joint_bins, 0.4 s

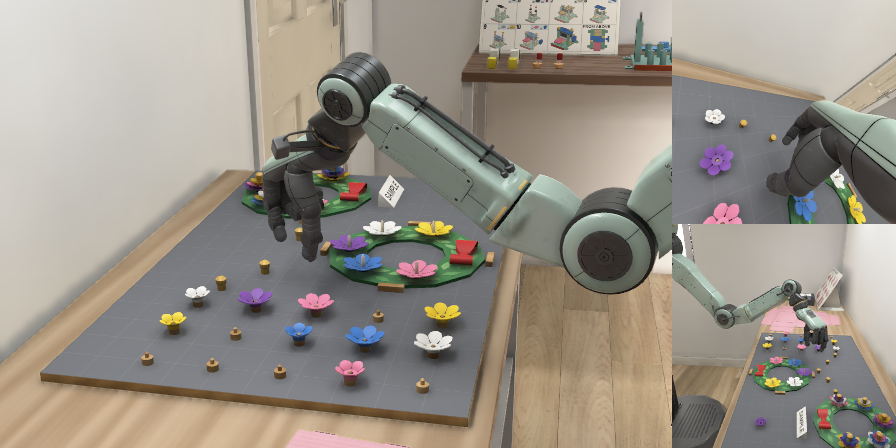R joints 13 37 86 -20 -89 28, 749 -215 82, 2 -2 -100, 68 -73 3, 36, tips 19 18 149, 20 94 150, 8 52 89, -14 48 79. Torso joints 544. Camera 461 947 550, 18 -92 -35, -98 -18 -3

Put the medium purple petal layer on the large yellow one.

98 139 102 100 124 175 80 128 128 128 128 128 128 128 128 128 128 128 128 128
